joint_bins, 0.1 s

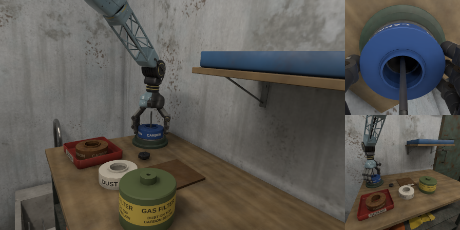R joints -6 63 15 67 -17 52 -114, 880 203 69, -1 0 -100, -74 67 0, 119, tips 0 -73 176, 30 63 178, 0 69 178, -30 62 178. Torso joints 592. Camera 360 -614 379, 60 76 -24, 79 -61 6

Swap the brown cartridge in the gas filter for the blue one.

129 122 129 131 129 131 128 219 128 127 128 128 132 128 128 132 128 128 133 128 128
